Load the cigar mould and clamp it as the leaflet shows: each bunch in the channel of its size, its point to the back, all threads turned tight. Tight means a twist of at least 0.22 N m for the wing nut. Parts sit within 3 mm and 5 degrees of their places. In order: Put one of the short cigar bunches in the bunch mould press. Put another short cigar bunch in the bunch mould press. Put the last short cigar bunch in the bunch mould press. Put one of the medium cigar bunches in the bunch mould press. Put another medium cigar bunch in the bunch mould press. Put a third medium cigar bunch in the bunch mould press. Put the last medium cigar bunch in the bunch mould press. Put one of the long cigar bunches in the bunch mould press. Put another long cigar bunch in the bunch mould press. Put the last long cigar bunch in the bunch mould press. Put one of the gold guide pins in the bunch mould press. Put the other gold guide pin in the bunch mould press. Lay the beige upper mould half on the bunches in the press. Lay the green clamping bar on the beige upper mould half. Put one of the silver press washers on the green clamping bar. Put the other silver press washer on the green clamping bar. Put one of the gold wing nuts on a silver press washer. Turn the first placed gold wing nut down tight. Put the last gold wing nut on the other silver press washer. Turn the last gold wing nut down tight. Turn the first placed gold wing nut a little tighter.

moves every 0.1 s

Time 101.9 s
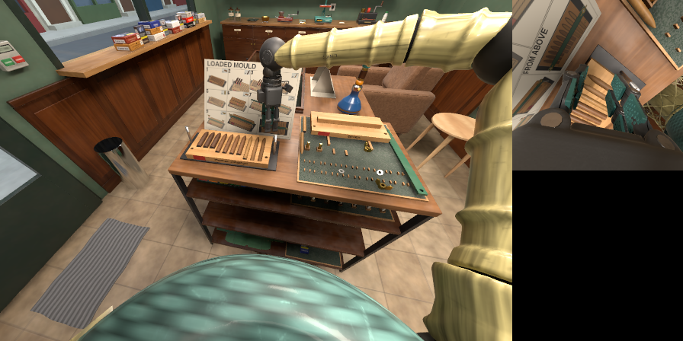C548 R510595402499600493508493401042e604517335

R536500512497552500500
R537500509497552500500
R538500506497553501500
R538499503498553502500
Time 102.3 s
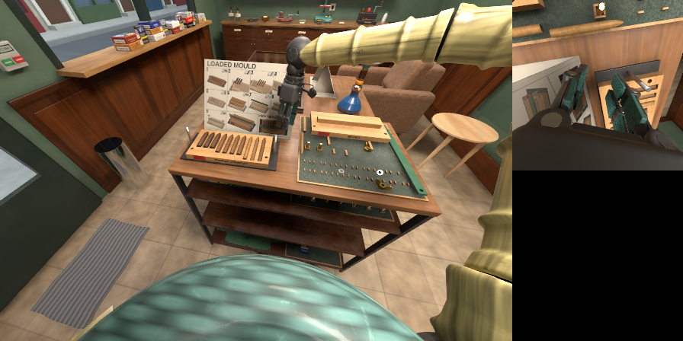C548 R527596405491599491434488426042e612514327

R538500501498552502500e522485474
R537502499499551502500
R535504497499549502500
R530511496499542502500
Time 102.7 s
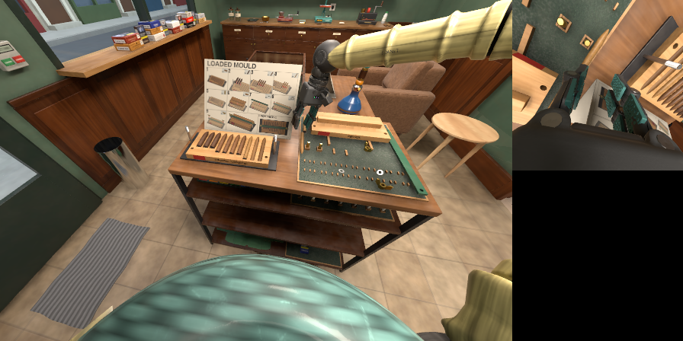C548 R543597405483599499402483493042e622507316

R523518496500533502500
R514517498500520501500
R506510498500509500500
R502504499500503500500
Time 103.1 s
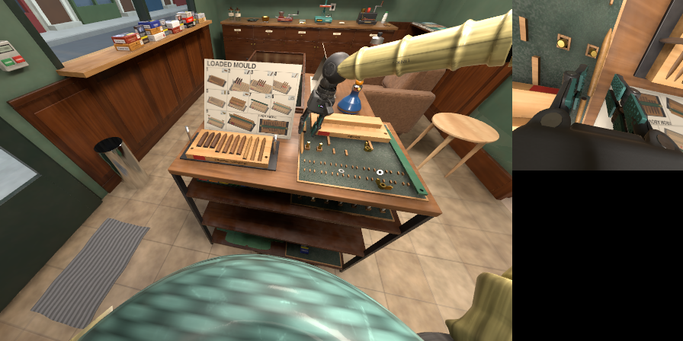C548 R548603403482598503403482519042e626506311

hold
hold
R499500500500500499500
hold
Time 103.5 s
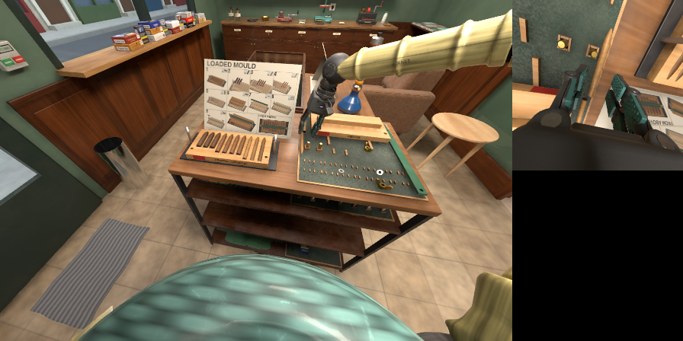C548 R548603403482598504404482519042e626506311

hold
hold
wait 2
R499506502500500500482
R498514503
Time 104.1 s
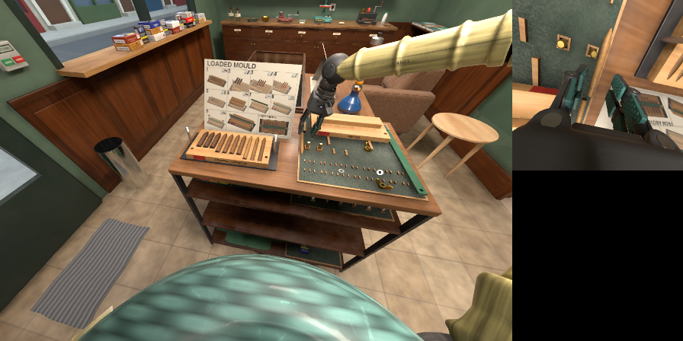C548 R548604404483598504403482519042e626506312

R497522503
R496525502
R496520501
R498512501
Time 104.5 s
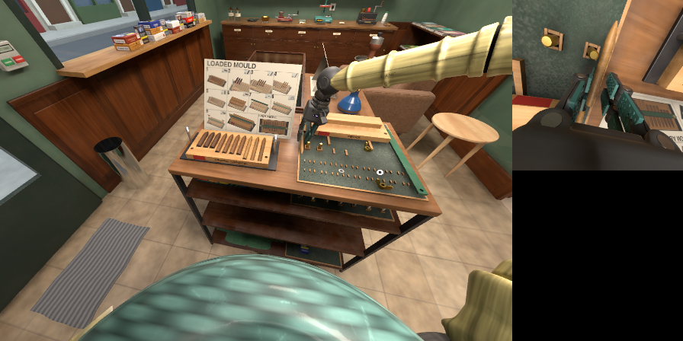C548 R547614405483598503403482519024e624510316

hold
R500501500
R500500500500500500487
hold
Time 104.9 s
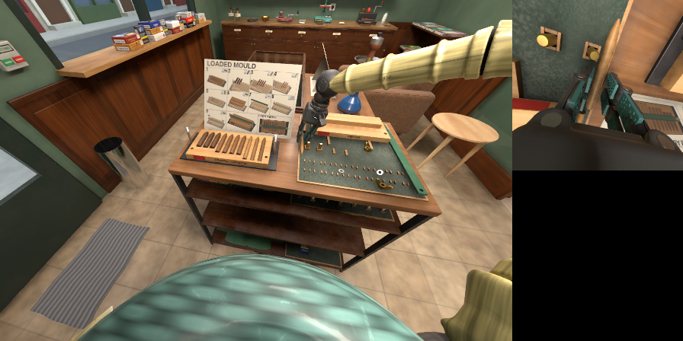C548 R547615405483598503403482519024e624510316

hold
hold
hold
hold
R499495499
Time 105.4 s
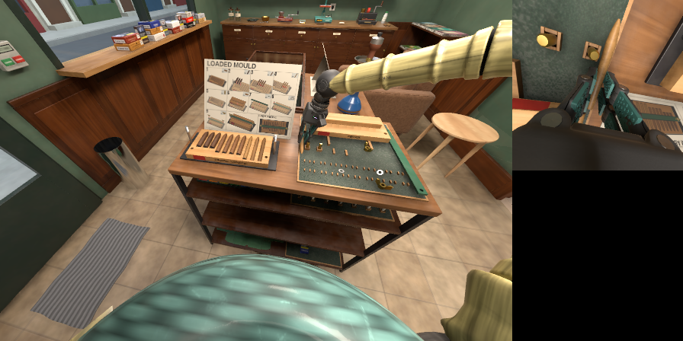C548 R547615405483598503403482519014e624510316

R499489499500498500500
R497474496500492499500
R493460491500485499500
R487450484500473498500
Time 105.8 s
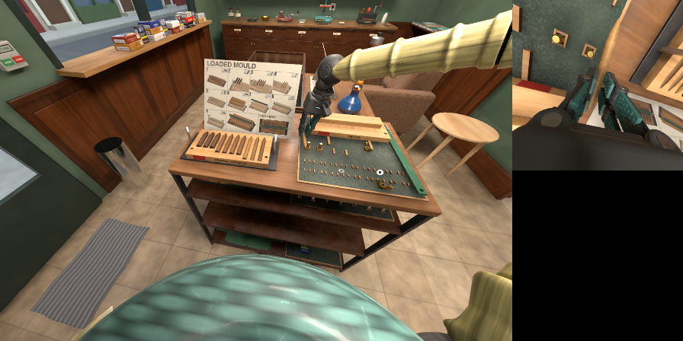C548 R545605403483599502402483507014e625507313

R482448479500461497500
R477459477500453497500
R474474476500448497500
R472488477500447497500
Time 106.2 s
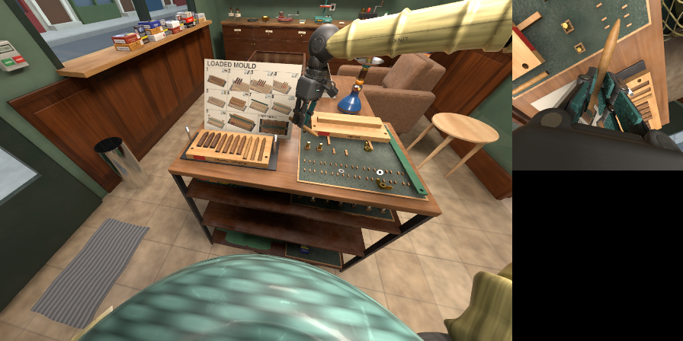C548 R535586392491599493425488435014e624506312

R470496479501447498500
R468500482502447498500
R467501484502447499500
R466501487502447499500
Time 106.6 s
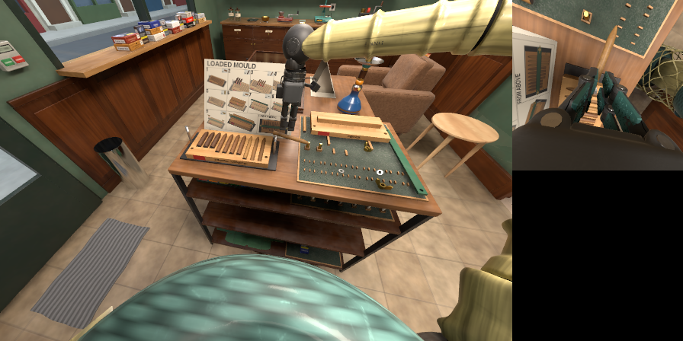C548 R523586385499600492485492401011e619509320

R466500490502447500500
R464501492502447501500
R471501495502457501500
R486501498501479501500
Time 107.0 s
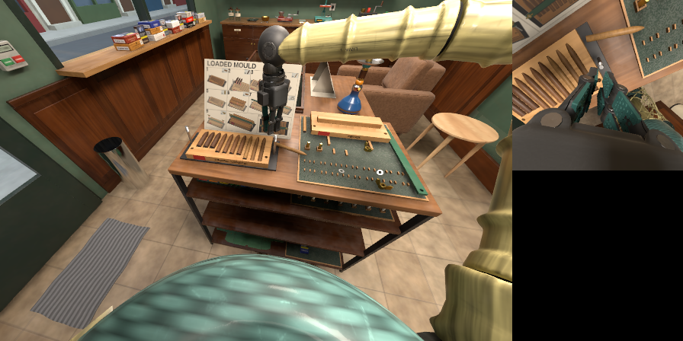C548 R508586381503600497559495420011e612513327

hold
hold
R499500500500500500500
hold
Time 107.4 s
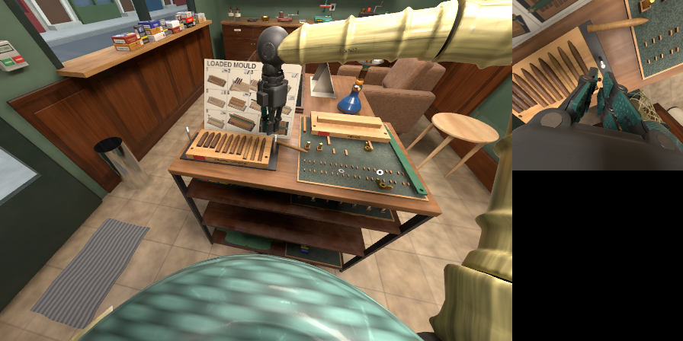C548 R508587381503600497560496420011e612514328

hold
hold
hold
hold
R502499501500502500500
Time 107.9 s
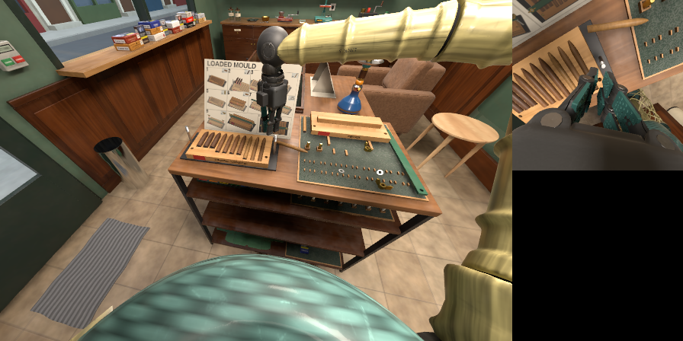C548 R508587381503600497560496420011e612514328

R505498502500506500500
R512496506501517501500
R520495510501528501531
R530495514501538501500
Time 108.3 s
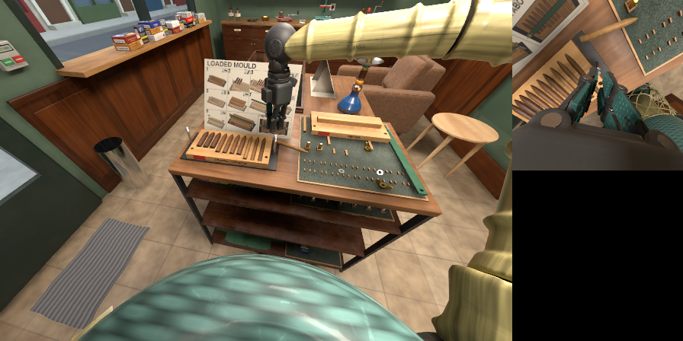C548 R513585384501600497539497408011e615512325

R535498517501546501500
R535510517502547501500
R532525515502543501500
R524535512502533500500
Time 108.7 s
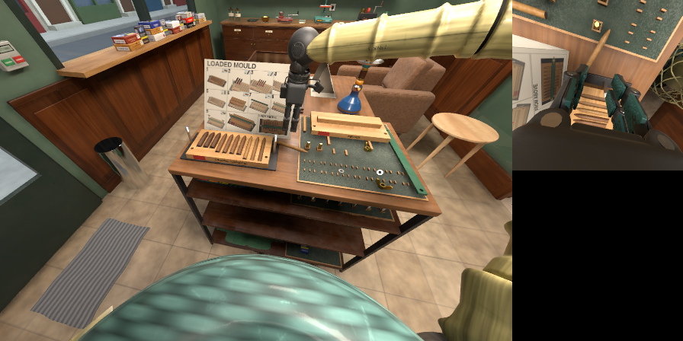C548 R528590391498600499472499404042e621510318

R515537508502521500500
R506527503501510500500
R502515500
R500505500
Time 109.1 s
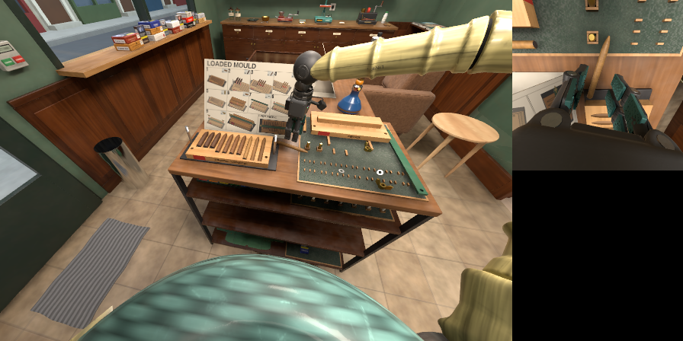C548 R532601393498600501453500412042e623513319

hold
R499500500
hold
hold
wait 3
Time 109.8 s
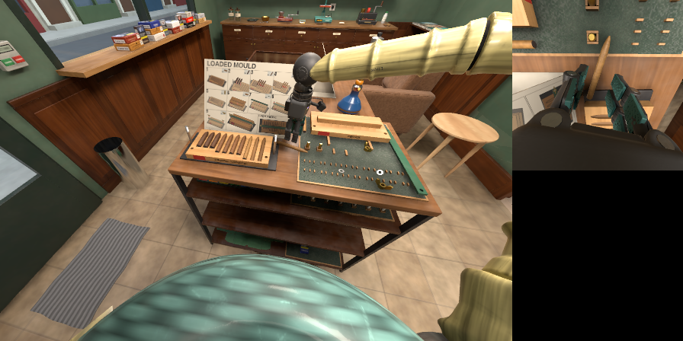C548 R532602394498600501453500412042e623513319

R500507500500501500482
R499516500
R499525501
R499528501
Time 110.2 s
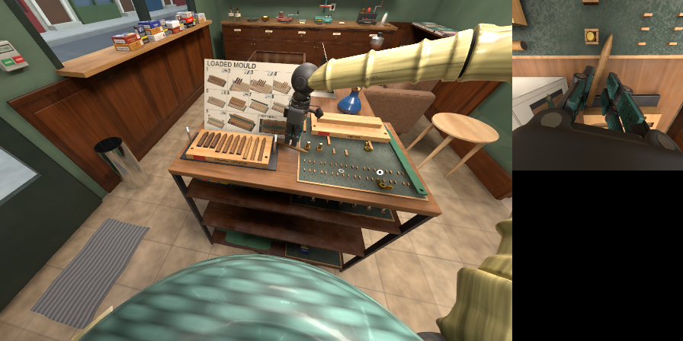C548 R532609394498600501452500412024e622515321

R499521500
R499513500
R499505499
hold
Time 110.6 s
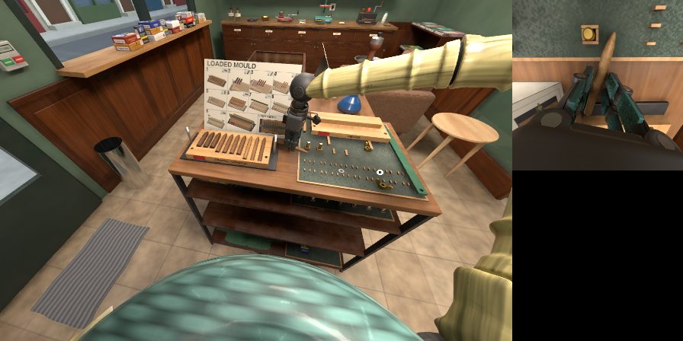C548 R532615394498600501452500412024e622518323

hold
R500500500500500500487
hold
hold
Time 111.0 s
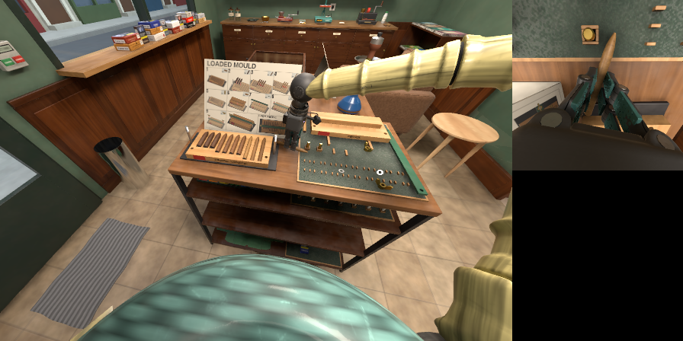C548 R532615394498600501452500412014e622518323

hold
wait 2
R499495500
R498489501500499500500
R495478502500493500500
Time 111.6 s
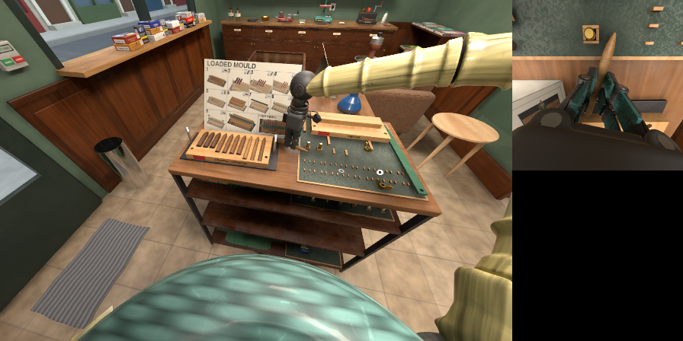C548 R532614394498600501453500412014e622517323

R490470505500486499500
R480471509500474499500
R471478511499462499500
R464489509499454499500
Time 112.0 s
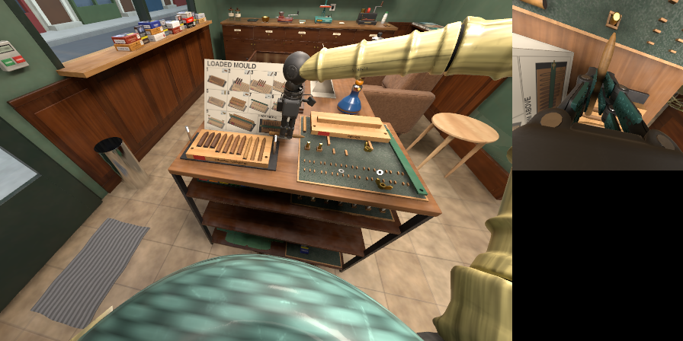C548 R524601397499600500490500401014e617516326

R460497505500450500500
R459500497500448500500
R461500490500449500500
R464500482501449500500
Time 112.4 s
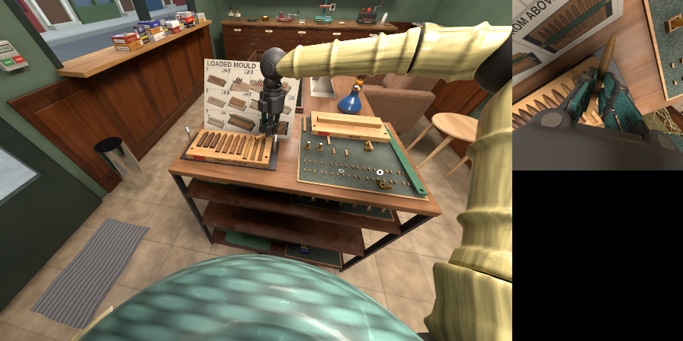C548 R506600397500600499562499422014e607522335

R467501478501451500500
R475504479500459500500
R482508482500468500500
R490508488500481500500
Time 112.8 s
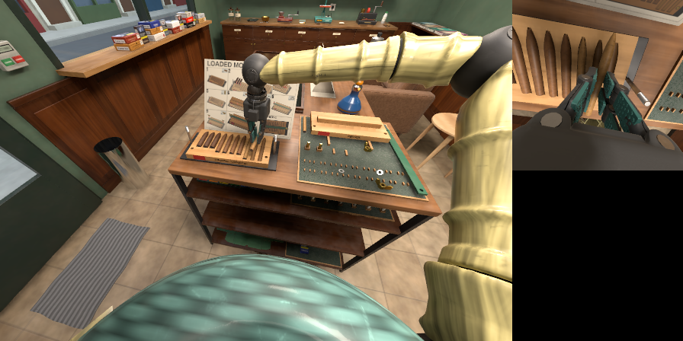C548 R496602389500600500595500469014e603526339

R496505494500491500500
R499502498
hold
R500500500500500500500
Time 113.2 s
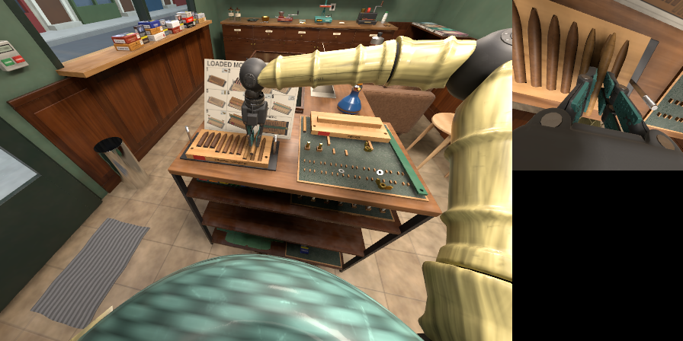C548 R494604386500600500598500482014e603527340

hold
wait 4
R500504499
R500508499499499500500
R500511499
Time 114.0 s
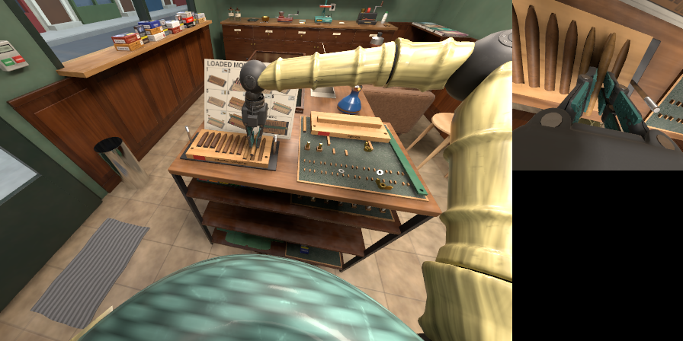C548 R494605386500600500598500482014e603528340

R500513499
R499511499
R499506499501500500510
R500502499500500500503
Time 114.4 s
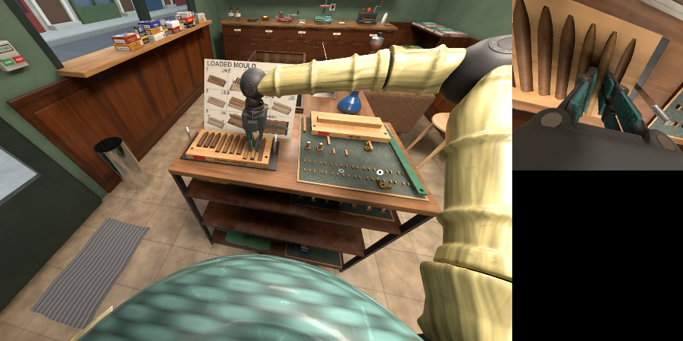C548 R494610386500600499598500483014e603529341

R500500500500500500500
hold
hold
hold
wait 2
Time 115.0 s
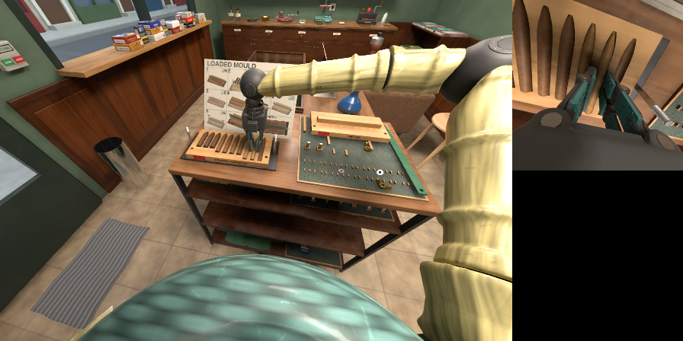C548 R494610386500600499598500483017e603530341

R500496499
R500489500
R503475501
R507463502
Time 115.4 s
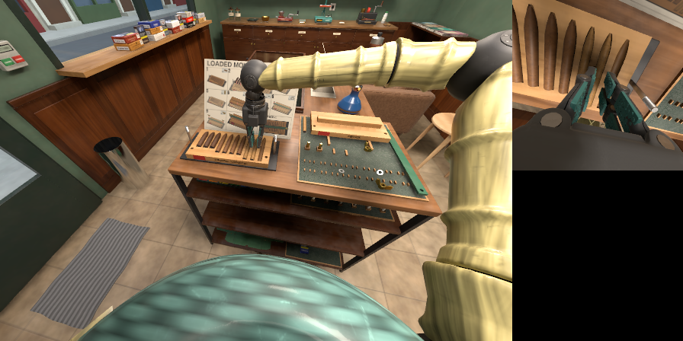C548 R495602386500600499599500483017e603527340

R519458504500500501500
R533461508
R548472514500501501500
R557485518500501501525
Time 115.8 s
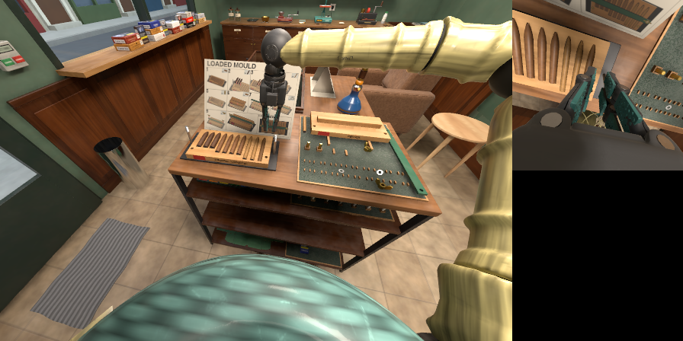C548 R508589390499600500598501482017e614522332

R561495521500500501500
R562499524500500501500
R561501528500501501500
R558501532500501501500
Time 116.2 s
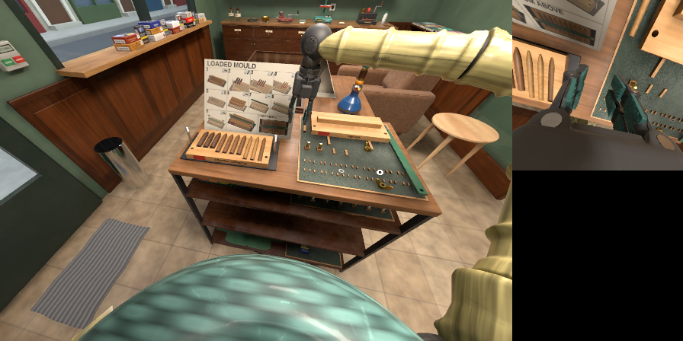C548 R538587402495600500598504481042e629528323

R554501539501500501500e516516494
R547504545501500501500
R534513553501501501500
R521522557501501501500
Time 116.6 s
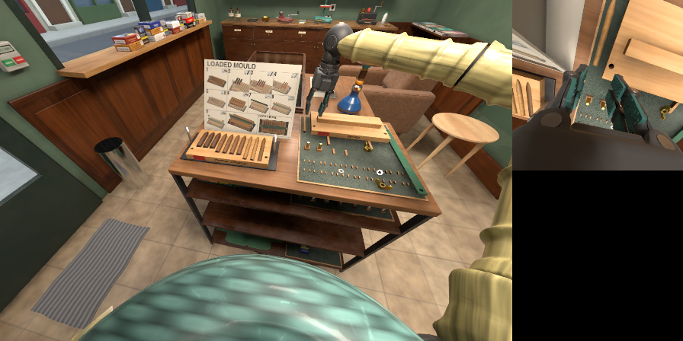C548 R557591423492600500598508481042e632535324

R506531551
R496535539501500500500
R493526524
R494514512
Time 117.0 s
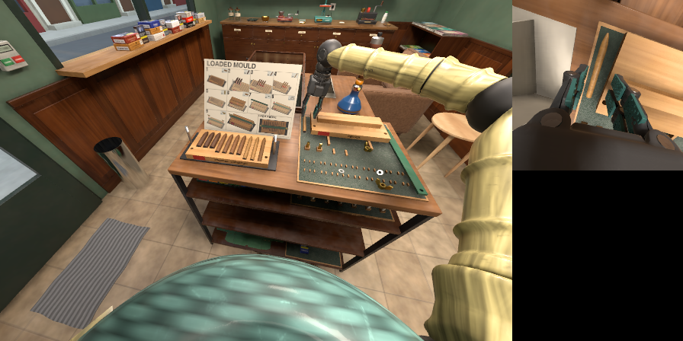C548 R557602437492600500598508481042e623542333

R496505504
hold
hold
hold
hold
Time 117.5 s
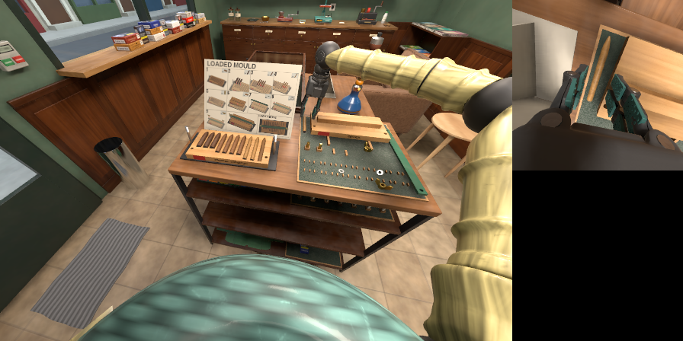C548 R556604438492600501598508481042e622543334

hold
hold
R498506499500500500480
R497514499
R496522500
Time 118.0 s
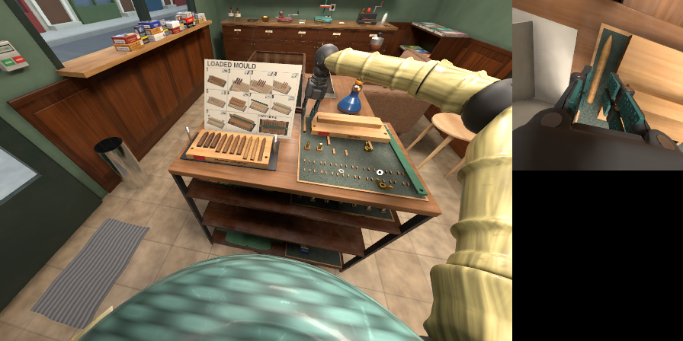C548 R556607438492600501598508481022e622544335

R496525500
R497520499
R498511500501500500500
R499505500
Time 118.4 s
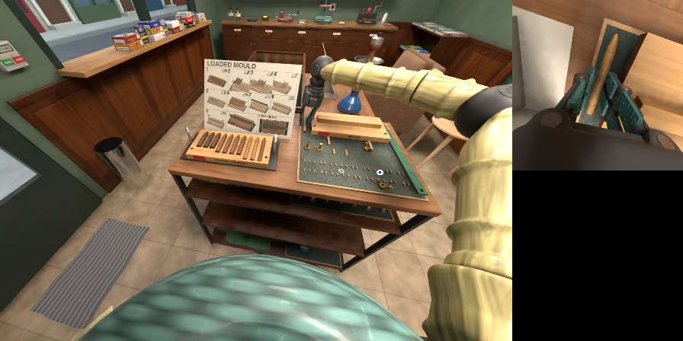C548 R554615438492600502598508481022e622548336

hold
hold
R500500500500500500489
hold
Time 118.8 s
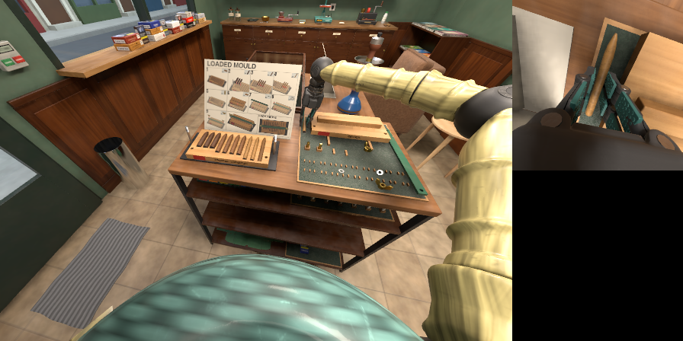C548 R554616438492600502598508481014e622548336

hold
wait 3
R500496499
R500490499
R501476498
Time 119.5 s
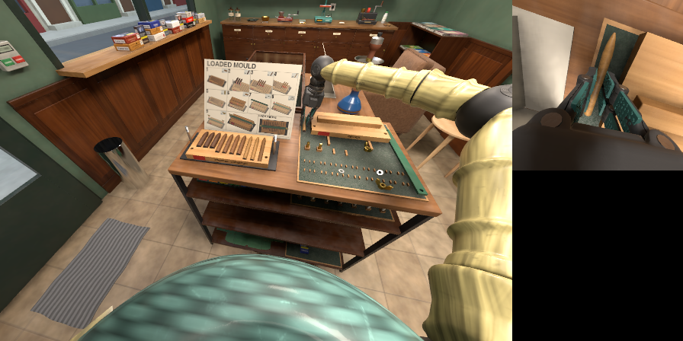C548 R554615438492600502598508481014e623547335

R502463494
R505454484500500499500
R507453471
R502462457499500499500
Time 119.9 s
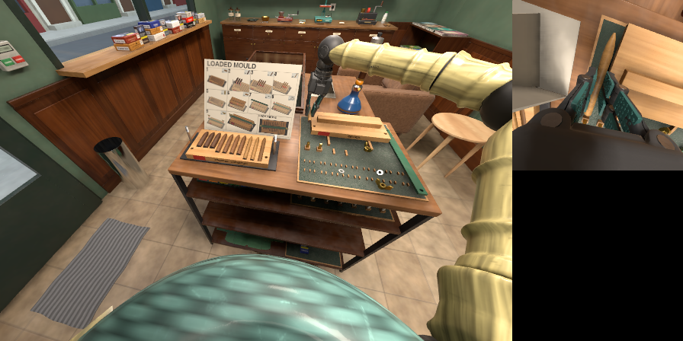C548 R557596431493600502598507481014e627538329

R494474446
R478487445498499498500
R464495449498499498500
R452500455498500498500
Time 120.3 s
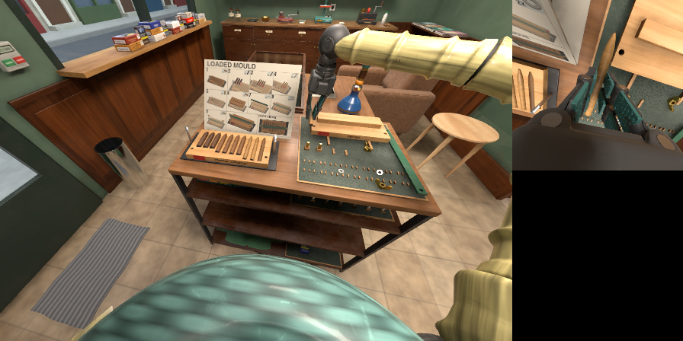C548 R548589408496600502598505482014e634531321

R446500461498500499500e486491508
R443500467499499499500e477491515
R441501471499499499500
R440501474499500499500
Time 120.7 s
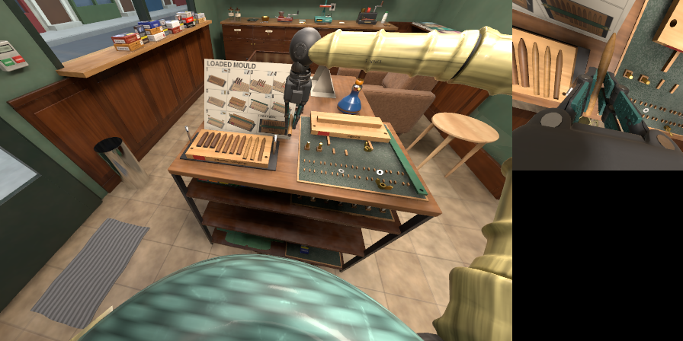C548 R525589393498600501598502482014e625526325

R441502477499500499500
R452510483499499499500
R464520489
R479529494
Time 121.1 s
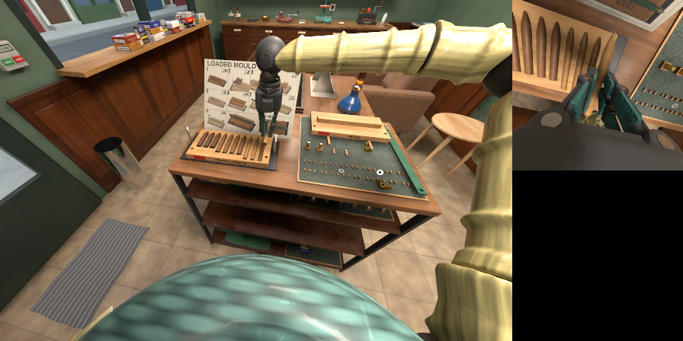C548 R504593385501600499598499483014e611523334

R490531497500500500500
R497523498
R499513499
R500505500
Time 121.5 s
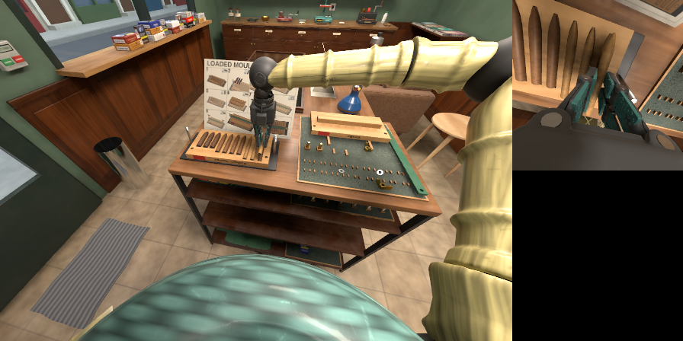C548 R501603384501600499598499483014e609527336

hold
hold
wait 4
R500504499
R500508499
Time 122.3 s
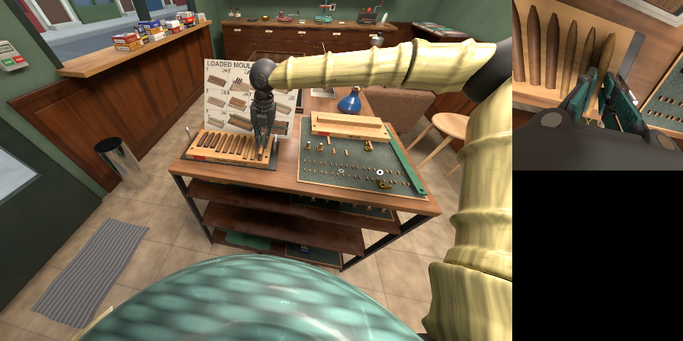C548 R501604385500600499598499483014e609527337

R499512500
R499513500500500501500
R500511499
R500506500501500500510
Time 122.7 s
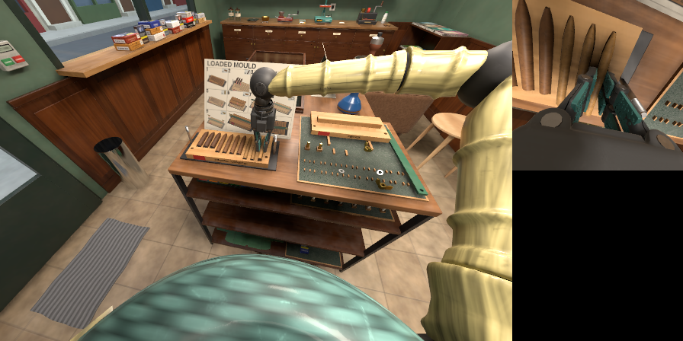C548 R501610384500600499598500483014e609530338

R500502500501500500503
R499500500500500500500
hold
hold
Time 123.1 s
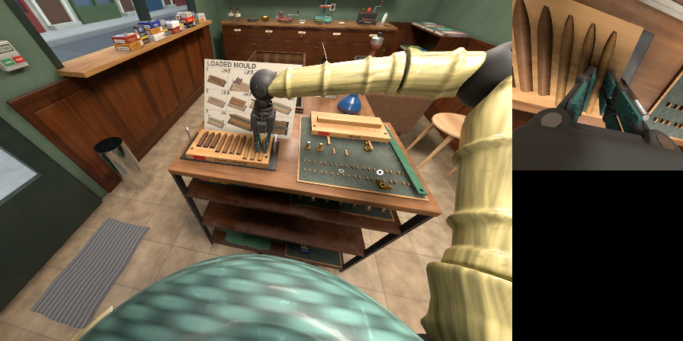C548 R501610384500600500598500483017e609530338

hold
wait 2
R500497500
R500492501
R500482507500501500500
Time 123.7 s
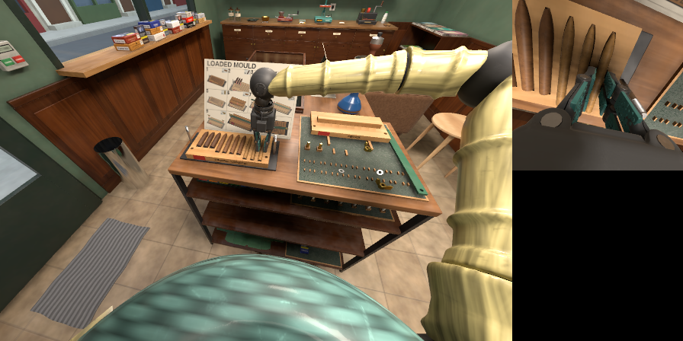C548 R501609385500600500598500483017e609529337

R502475515
R507476528500502500500
R514482538500503500515
R530491538500504499500
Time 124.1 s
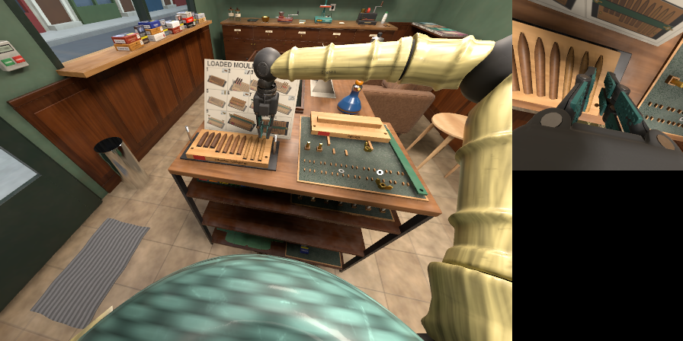C548 R504599396500600500598500479017e608527337

R546499530500505499500
R557502512501505500500
R561504495501505500500
R559505483501505500500
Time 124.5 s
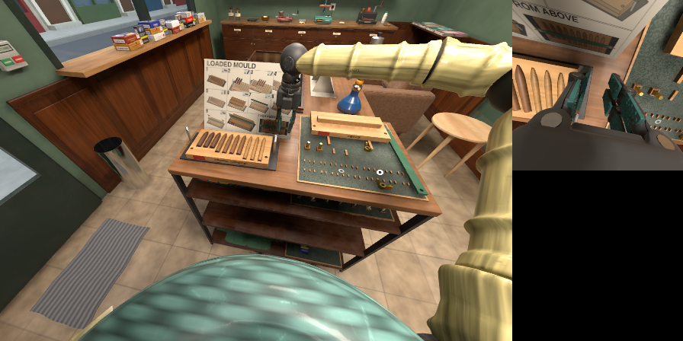C548 R527599402500600500596500472032e622529329

R554505478500504499500e545508467
R543504479500503499500
R531504483500503499500
R518502489
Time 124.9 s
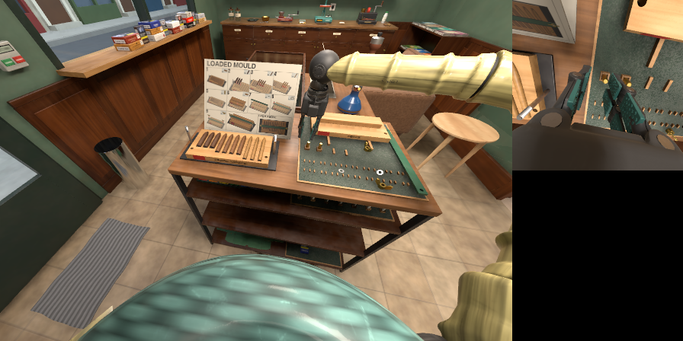C548 R547601394500600501594500467032e638532317

R508501495
R502500499499500500500
R500500499
hold
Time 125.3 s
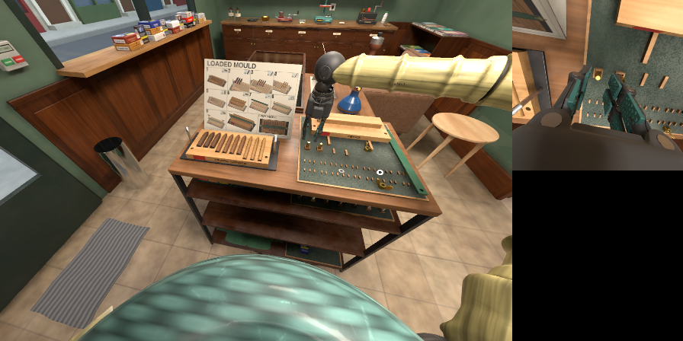C548 R549602393500600500594500467032e640533315

hold
hold
hold
hold
R500505500500500500488
